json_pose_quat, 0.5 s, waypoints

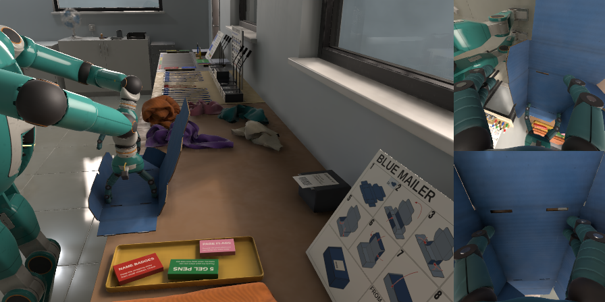R 432 -101 18, -1 10 -99, -100 -4 1, 117, tips 0 -68 145, 12 68 146, -12 65 147. L 367 155 74, -26 -34 -91, 96 2 -28, 115, tips 0 67 146, 12 -66 147, -12 -65 147. Base. Camera 584 -1135 576, 13 92 -38, 99 -14 0
{"right": {"position": [0.432, -0.101, 0.018], "rotation": [0.033, -0.719, 0.693, 0.040], "gripper": 0.117, "thumb": [0.000, -0.068, 0.145], "index": [0.012, 0.068, 0.146], "middle": [-0.012, 0.065, 0.147]}, "left": {"position": [0.367, 0.155, 0.074], "rotation": [0.022, 0.665, 0.714, -0.216], "gripper": 0.115, "thumb": [0.000, 0.067, 0.146], "index": [0.012, -0.066, 0.147], "middle": [-0.012, -0.065, 0.147]}, "base": [0.000, 0.000, 0.000]}

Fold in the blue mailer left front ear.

{"right": {"position": [0.430, -0.100, 0.003], "rotation": [0.037, -0.718, 0.693, 0.045], "gripper": 0.102, "thumb": [0.000, -0.069, 0.146], "index": [0.012, 0.053, 0.150], "middle": [-0.012, 0.066, 0.147]}, "left": {"position": [0.377, 0.194, 0.048], "rotation": [0.076, 0.677, 0.729, -0.074], "thumb": [0.000, 0.067, 0.145], "index": [0.012, -0.065, 0.146]}}
